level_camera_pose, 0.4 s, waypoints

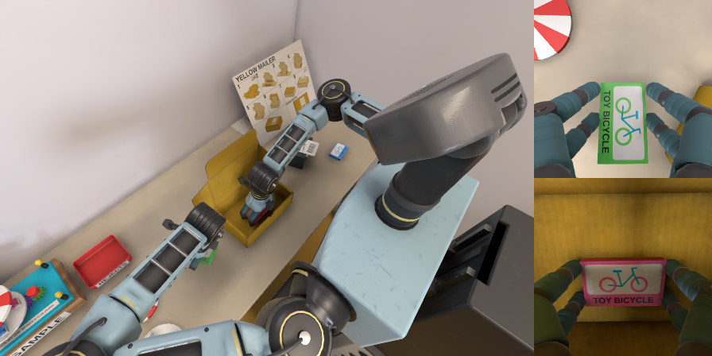R -12 794 444, -8 99 7, 66 0 75, 79, tips 19 -47 131, 19 48 132, -19 48 131, -19 -47 131. L -184 704 270, -31 95 10, 30 0 95, 44, tips 18 30 131, 19 -30 131, -19 -31 131, -19 31 131. Base. Camera 1595, 2 80 60, 100 -3 0
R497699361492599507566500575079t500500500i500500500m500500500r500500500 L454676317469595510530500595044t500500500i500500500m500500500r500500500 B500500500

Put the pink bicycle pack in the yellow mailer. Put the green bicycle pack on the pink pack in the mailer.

R497698361492599507566500575082t500498500i500502500m500502500r500498500 L454676318469595510530500595044m500519496r500483496
